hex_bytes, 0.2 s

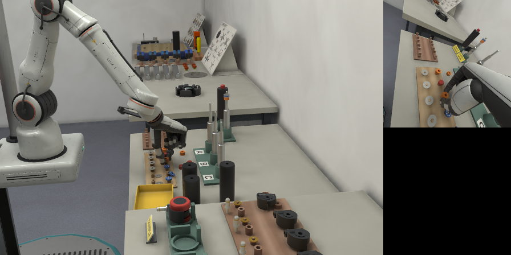R -112 665 1464, 0 100 0, 56 0 83, 5, tips 21 47 176, 22 84 178, 9 62 96, -14 58 86, -30 58 77. Base. Camera 701, -1 35 94, 100 3 0

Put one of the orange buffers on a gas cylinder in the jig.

7FD8057EE800800800FFF8008008008008008008017FD7EE8018037F08018057F4800800800
